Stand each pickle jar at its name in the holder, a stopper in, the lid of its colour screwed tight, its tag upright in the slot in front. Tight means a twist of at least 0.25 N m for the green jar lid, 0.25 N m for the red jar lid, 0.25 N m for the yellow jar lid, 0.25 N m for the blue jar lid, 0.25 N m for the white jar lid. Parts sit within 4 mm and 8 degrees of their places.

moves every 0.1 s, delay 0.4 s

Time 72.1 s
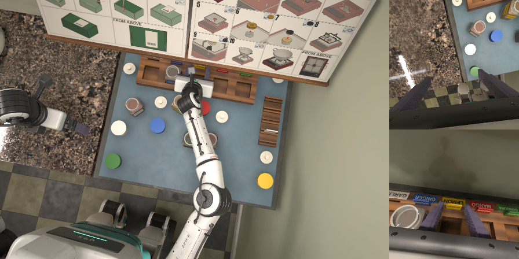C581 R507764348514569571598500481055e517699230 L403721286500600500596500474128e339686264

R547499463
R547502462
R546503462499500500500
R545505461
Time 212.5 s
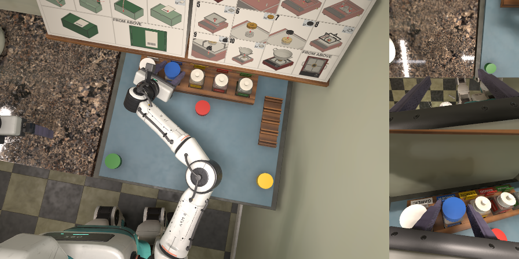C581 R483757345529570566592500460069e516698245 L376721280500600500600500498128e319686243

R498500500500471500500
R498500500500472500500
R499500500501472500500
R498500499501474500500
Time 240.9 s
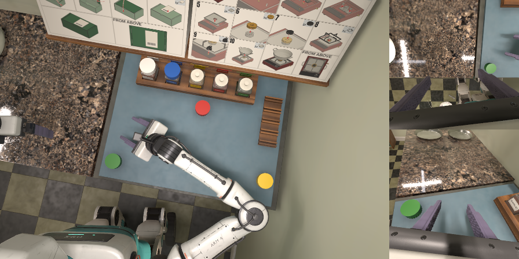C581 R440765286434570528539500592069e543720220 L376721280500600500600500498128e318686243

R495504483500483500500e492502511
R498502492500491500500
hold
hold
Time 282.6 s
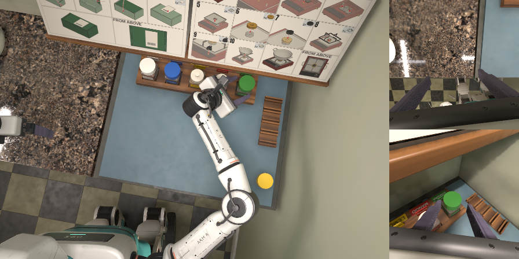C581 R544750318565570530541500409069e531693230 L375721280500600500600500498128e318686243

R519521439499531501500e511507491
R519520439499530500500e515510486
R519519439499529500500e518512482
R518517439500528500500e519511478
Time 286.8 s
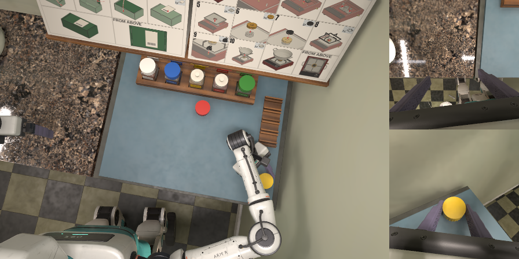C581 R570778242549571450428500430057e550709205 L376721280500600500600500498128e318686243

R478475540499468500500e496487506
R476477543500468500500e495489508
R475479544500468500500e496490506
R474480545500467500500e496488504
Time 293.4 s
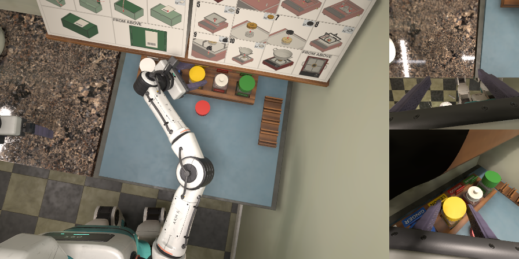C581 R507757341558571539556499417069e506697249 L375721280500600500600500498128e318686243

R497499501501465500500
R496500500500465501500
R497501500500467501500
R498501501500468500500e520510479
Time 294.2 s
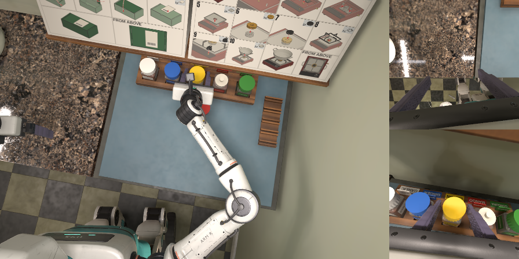C581 R505757341502571571600500497069e537700226 L376721280500600500600500498128e318686243

R498500499500473500500
R496500499501479500500
R497500499501486500500
hold
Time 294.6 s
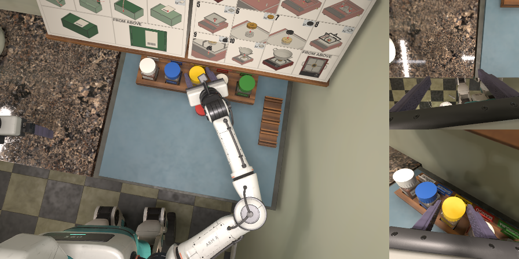C581 R504757341472570566592500539069e540707225 L376721280500600500600500498128e318686243

R499500500500498500500
hold
hold
R501500500500501500460
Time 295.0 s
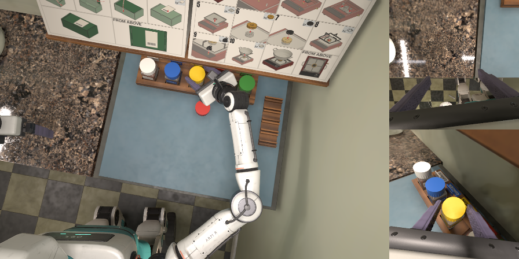C581 R503757341455569556578501563069e538711228 L376721280500600500600500498128e318686243

R501500500500500500460
R500500500500500500460
hold
hold
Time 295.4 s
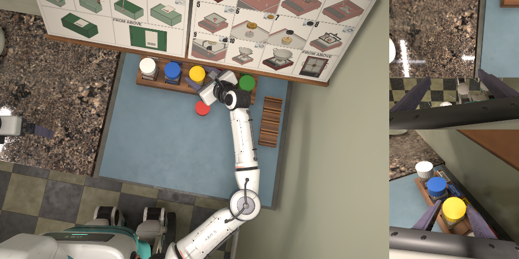C581 R503757341454569555577501563069e537711228 L376721280500600500600500498128e318686243

R501500500500500500460
R501500500500501500490
R502501500500506499490
R503502500500512499490
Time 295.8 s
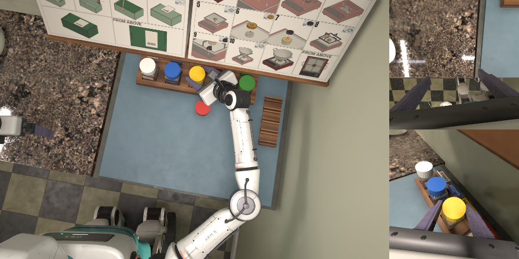C581 R503757341454569556578501563057e537711229 L376721280500600500600500498128e318686243

R504502501500519499500
R504502501500525499500
R504502500500527499500
R503503500500526499500
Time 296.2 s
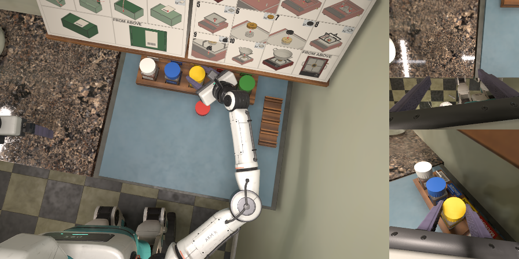C581 R503757341458569558581500558057e539710226 L375721280500600500600500498128e318686243

R503503500499527499500e493491507
R504503500499531500500
R504503500499534500500
R504503499499535500500
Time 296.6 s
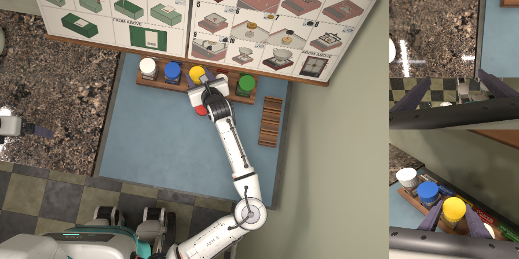C581 R504757342482569570597500524057e540704223 L375721280500600500600500498128e318686243

R504502499499535500500
R504502498499535500500
R503502498500534499500
R503502498500532499500e453500530
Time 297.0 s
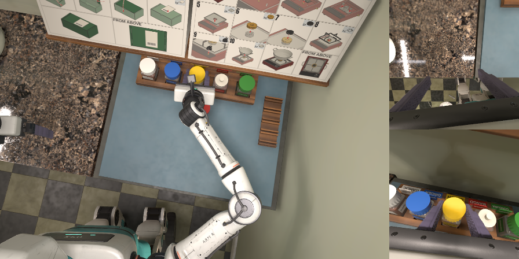C581 R505757342517569570597500477057e532701233 L375721280500600500600500498128e318686243

R502502498500528500500
R501502498500520500500
R500502499500511500500
hold
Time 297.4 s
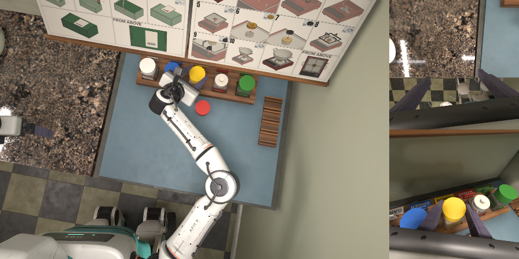C581 R506757341550569552572500431057e513700246 L375721280500600500600500498128e318686243

R500502500
R500502500499500500500
hold
hold
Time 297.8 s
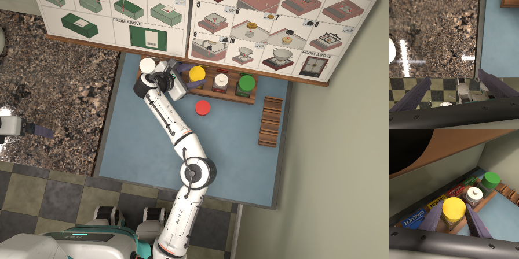C581 R507757340562569538552500414057e504702251 L376721280500600500600500498128e318686243

R500502500500499500514
R500502500500499500512
hold
hold
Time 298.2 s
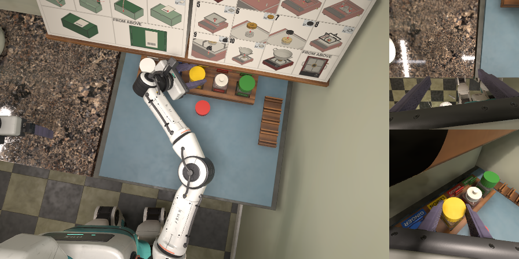C581 R507757340562569537551500414057e503702251 L375721280500600500600500498128e318686243

hold
hold
R499499500500498500500
R499499501500495500500
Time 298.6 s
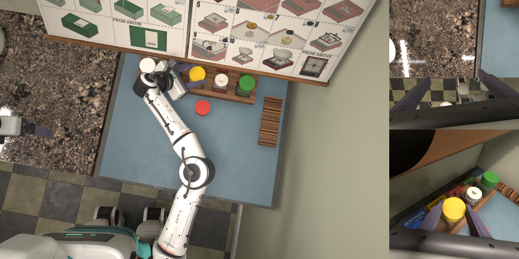C581 R507758340562569537551500414069e504702251 L376721280500600500600500498128e318686243

R500499502500488500500
R500499502500478500500
R499499501500471500500e543493475
R498500501500467500500
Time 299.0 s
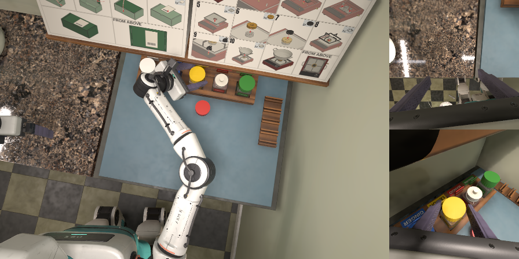C581 R507758340561569539554500416069e506701250 L375721280500600500600500498128e318686243

R497500501499466500500
R497500501499466500500
R497501501499466501500e532507469
R497501501500466501500
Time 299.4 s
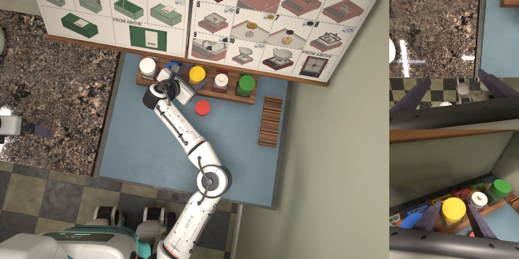C581 R506757341544569558580500439069e523699240 L376721280500600500600500498128e318686243

R497500500500467500500
R498501500500470500500
R498500500500472500500
R498500500500472499500
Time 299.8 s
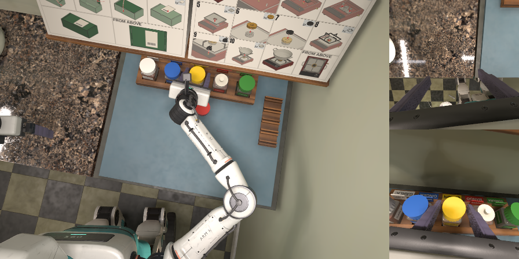C581 R505757342504570572600500494069e537703227 L376721280500600500600500498128e318686243

R498500500500472499500
R497500499500475500500
R497500499501481501500
R498500499501488500500
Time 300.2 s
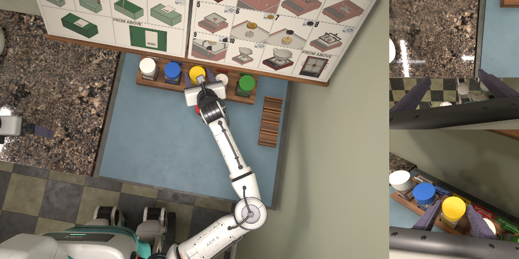C581 R504757341477570568595500532069e541708224 L376721280500600500600500498128e318686243

hold
hold
hold
R500499500500500500460
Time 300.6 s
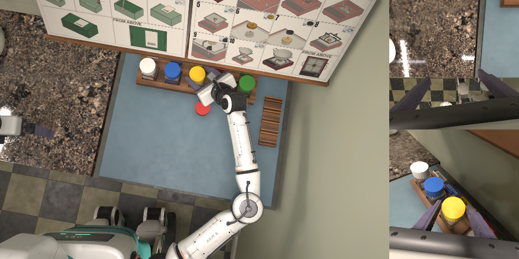C581 R504757341456569557579500561069e538713228 L376721280500600500600500498128e318686243

R500500500500500500460
R500500500500500500460
hold
R500500500500500500490
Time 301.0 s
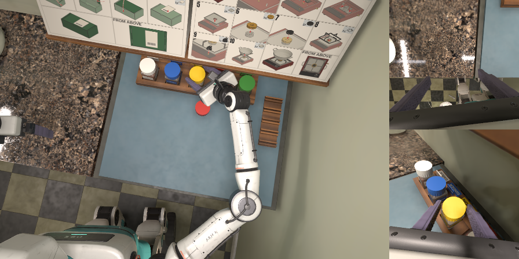C581 R503757341455569556578500563069e538713228 L376721280500600500600500498128e318686243

R500500500500500500490
R500500500500502500490
R500501501499507500500
R501501501499514500500
R502501501499521500500
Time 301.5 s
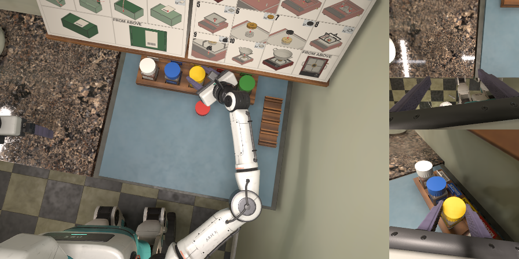C581 R503757341455569556578500563057e538713228 L376721280500600500600500498128e318686243

R502502501499525500500
R502502500499527500500
R502502500499528500500
R502502500499530501500e491494511
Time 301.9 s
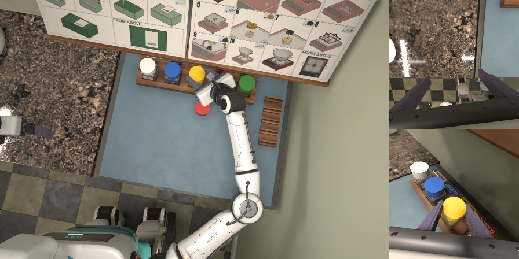C581 R503757341465570563587500550057e540710224 L376721280500600500600500498128e318686243

R503502500499532501500
R503502500499534501500
R503501500499535501500
R503501499500535501500
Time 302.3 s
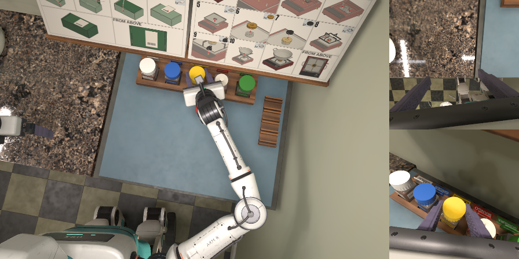C581 R504757341494569572599499510057e539705225 L376721280500600500600500498128e318686243

R503501499500535501500
R503501499500534501500
R502501499500532500500e453501528
R501501498501524500500
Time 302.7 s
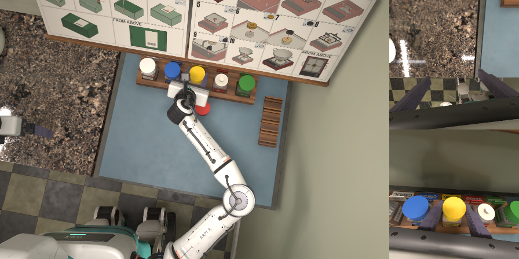C581 R506757341534569564588499453057e527703238 L376721280500600500600500498128e319686243

R500501499501515500500
R500501499500508501500
R500501500
hold
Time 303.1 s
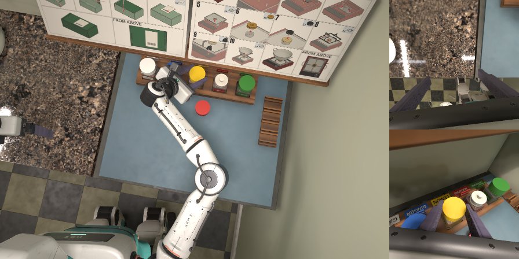C581 R507757341558569543560499420057e508703250 L376721280500600500600500498128e318685243

hold
hold
R500501500500500500515
R500501500500500501512
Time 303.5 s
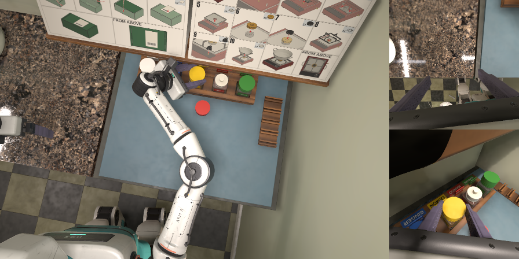C581 R507757340562569537552499414057e504704252 L376721280500600500600500498128e318686243

hold
hold
hold
hold
hold
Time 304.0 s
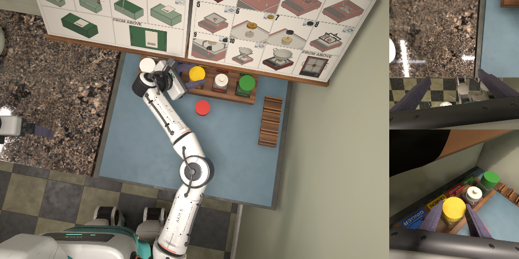C581 R507757340562569537552499414057e504704252 L376721280500600500600500498128e318686243

R500499500500497500500
R500499501500492499500
R500499502501484499500
R499499502500475500500e539494479
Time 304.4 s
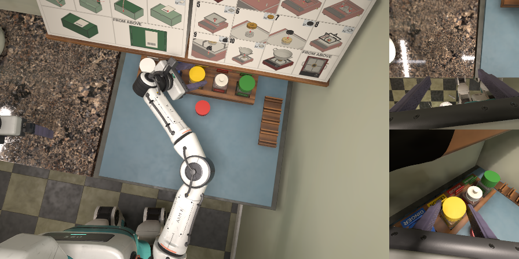C581 R507758340562570537552500414069e504704252 L376721280500600500600500498128e318686243

R499500502499469501500
R498500501500466501500
R497500501500465501500
R497500501499466500500e534504468
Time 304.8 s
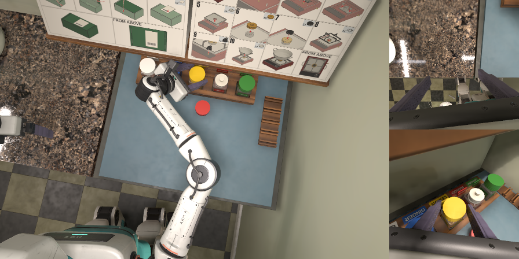C581 R506757341552569551571499429069e515703246 L375721280500600500600500498128e318686243

R497501501499466500500
R496501500500465501500
R498500500500467501500
R499500500500470500500
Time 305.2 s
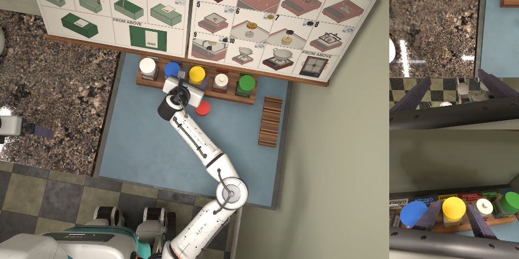C581 R505757341523570568595499468069e533704232 L376721280500600500600500498128e318686243

R498500500500472500500
R498500500500472500500
R497500500500473500500
R496500499501478500500
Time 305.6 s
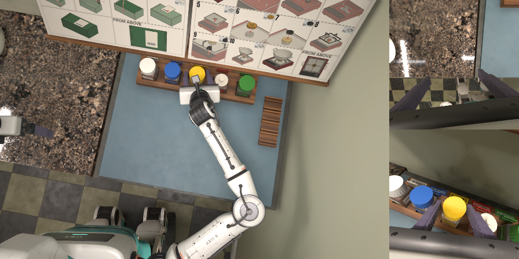C581 R504757341487570570598500518069e541709224 L376721280500600500600500498128e318686243

R497500499501485500500
R499500499
hold
hold
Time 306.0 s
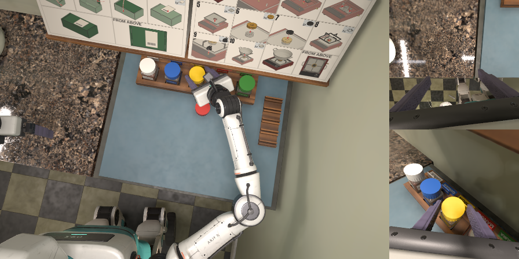C581 R504757341460570560584501555069e539714227 L376721280500600500600500498128e318686243

hold
R500500500500499500460
R500500500500499500460
R500500500500500500460
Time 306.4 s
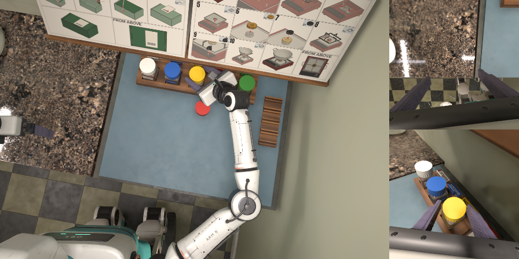C581 R503757341455569556578500562069e538715228 L376721280500600500600500498128e318686243

hold
hold
hold
R500500500500500500460
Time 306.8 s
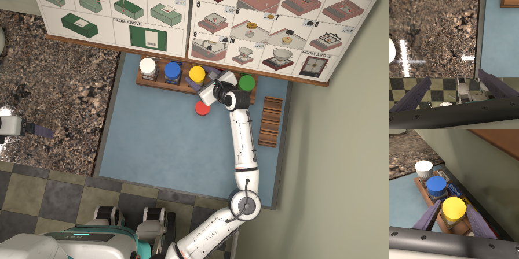C581 R503757341455569556578500563069e538715228 L376721280500600500600500498128e318686243

R500500500500500500490
R500500500500502500490
R501501501500507500490
R502502501500514499500
R503502501500522499500
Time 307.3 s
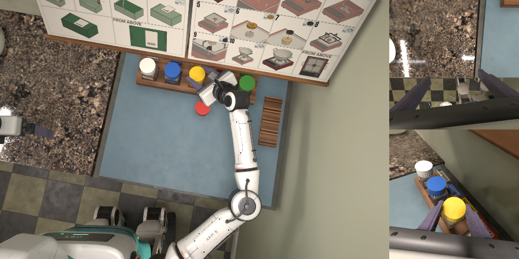C581 R503757341455569556578500563057e538715228 L376721280500600500600500498128e318686243

R504502501499527500500
R504502501499528500500
R503503500499529500500e496494505
R503503500499531500500
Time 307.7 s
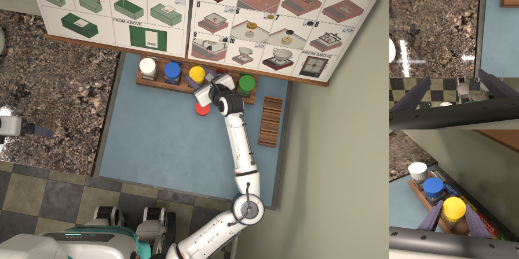C581 R504757341472569566592500540057e541712224 L375721280500600500600500498128e318686243

R503503500499533500500
R504502500499535500500
R504502499500535500500
R504502499500535500500
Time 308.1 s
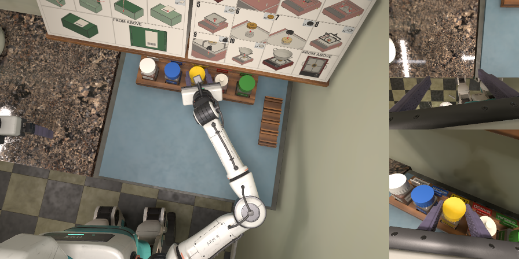C581 R505757342504569572600500495057e539709226 L376721280500600500600500498128e318686243

R503502499499535500500
R503502499500534500500
R503502498500530500500e455500527
R502502498500522500500
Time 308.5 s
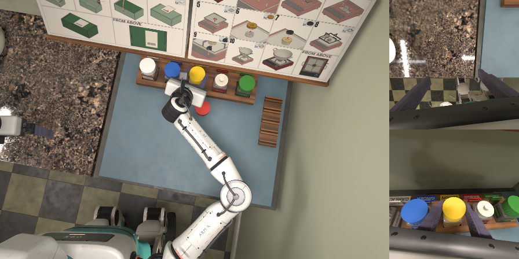C581 R506757341536569563587500451057e527707239 L376721280500600500600500498128e318686243

R501502499500514500500
R500502499500506500500
R500502500500502500500
hold
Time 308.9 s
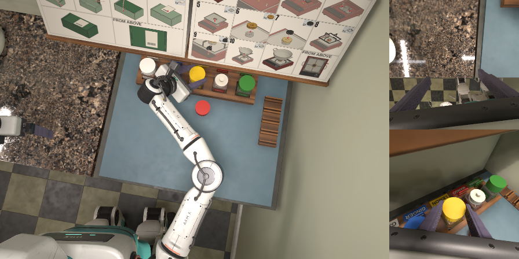C581 R507758341559569541557500418057e508707250 L375721280500600500600500498128e318686243

hold
R500501500500499500514
R500501500500499500512
hold
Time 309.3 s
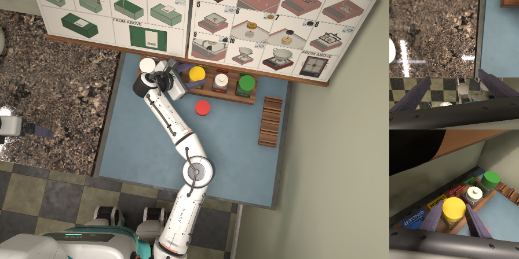C581 R507758340562569537552500415057e505707252 L376721280500600500600500498128e318686243

R500501500
R500500500500499500500
R500499501500495500500
R500499501500490500500
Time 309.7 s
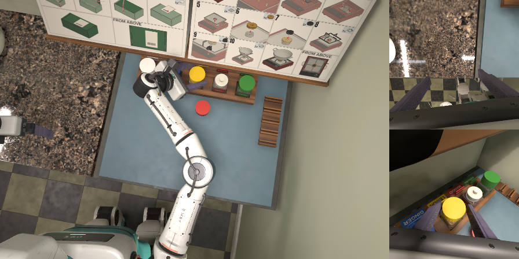C581 R507758340562569538552500415071e506707251 L376721280500600500600500498128e318686243

R499499501500481500500
R498500502500473500500
R499500502500468500500e544497471
R498500501499466500500
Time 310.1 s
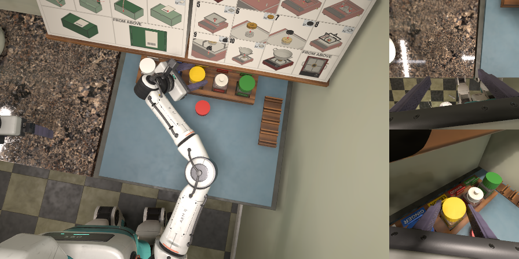C581 R507758341559569542559500419069e509707250 L375721280500600500600500498128e318686243

R497500501499466501500
R497501501499465501500
R497502501499465500500
R497501500500466500500
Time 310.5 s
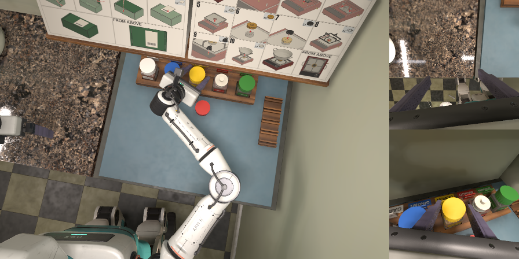C581 R506758341534569564589499454069e528706238 L376721280500600500600500498128e318686243

R497499500500468501500
R499500500500470500500
R499500500500471500500
R498500499500470500500
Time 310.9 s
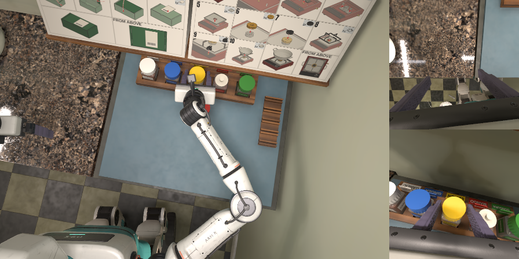C581 R505758341493570571599500511069e539710226 L376721280500600500600500498128e318686243

R496499499500474500500
R496500499501482500500e492503510
R497500499501489500500
hold
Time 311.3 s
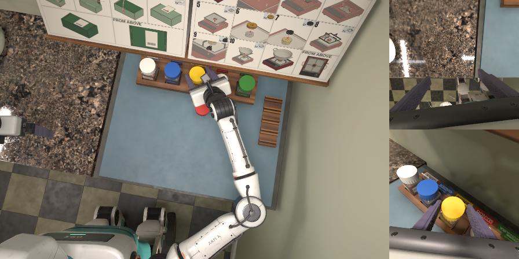C581 R504758341466570563588500548069e540714225 L376721280500600500600500498128e318686243

hold
hold
R500500500500500500460
R500500500500500500460
